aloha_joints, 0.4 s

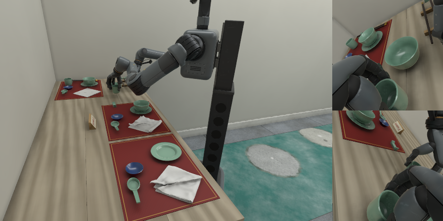R joints 23 49 -25 105 82 -76 -47, 529 -188 842, 0 0 -100, 15 99 0, 45, tips 17 14 123, 26 75 124, 6 75 124, -15 69 121. L joints 44 27 -56 94 27 -66 44, 609 -24 841, -1 0 -100, -92 40 1, 45, tips 17 -15 124, 26 -77 125, 6 -76 124, -15 -70 121. Torso joints 639. Base. Camera -87 1201 1319, 23 -88 -42, -96 -27 5
[0.767, 0.463, -0.985, 1.633, 0.463, -1.154, 0.772, 0.47, 0.017, -0.015, 0.124, 0.026, -0.077, 0.125, 0.006, -0.076, 0.124, -0.015, -0.070, 0.121, 0.405, 0.854, -0.428, 1.829, 1.432, -1.321, -0.824, 0.47, 0.017, 0.014, 0.123, 0.026, 0.075, 0.124, 0.006, 0.075, 0.124, -0.015, 0.069, 0.121, 0.639, 0.000, 0.000, 0.000]

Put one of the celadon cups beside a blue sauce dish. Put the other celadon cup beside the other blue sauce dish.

[0.766, 0.592, -0.915, 1.798, 0.569, -1.217, 0.715, 0.31, 0.018, -0.025, 0.123, 0.025, -0.069, 0.124, 0.006, -0.073, 0.124, -0.015, -0.070, 0.121, 0.461, 0.842, -0.433, 1.931, 1.360, -1.324, -0.577, 0.32, 0.018, 0.023, 0.122, 0.025, 0.068, 0.123, 0.006, 0.072, 0.124, -0.015, 0.070, 0.121, 0.638, 0.000, 0.000, 0.000]
